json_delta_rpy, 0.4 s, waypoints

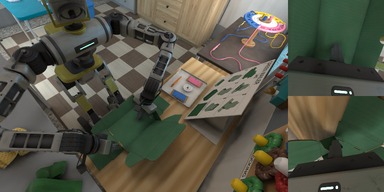R 495 -179 49, 27 49 -83, -78 -39 -49, 0. L 454 3 17, 0 -34 -94, -100 2 -1, 0. Base. Camera 676 -244 687, -36 44 -82, 72 69 6

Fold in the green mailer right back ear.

{"right": {"position": {"x": -2.4, "y": 30.2, "z": 2.8}, "rotation": {"roll": -14.5, "pitch": -2.4, "yaw": 8.1}}, "left": {"position": {"x": -0.4, "y": -2.6, "z": -16.9}, "rotation": {"roll": 0.1, "pitch": 0.4, "yaw": 0.1}}}
